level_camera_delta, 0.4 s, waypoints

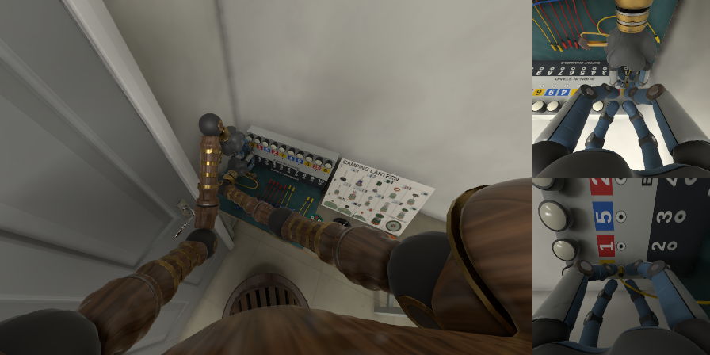R -101 785 745, 43 1 90, -64 71 30, 26, tips 0 -23 179, 23 0 179, 0 23 179, -23 0 179. L -131 646 633, 22 87 44, -91 35 -24, 19, tips 0 19 179, 19 0 179, -1 -19 179, -19 0 179. Base. Head -10 54. Camera 945, 0 82 58, 100 0 0

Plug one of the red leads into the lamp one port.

R482484463t500499500i500500500m500500500r499500500 L500500500500500500499t500501500i501500500m500500500r499500500 B500500500 E500500
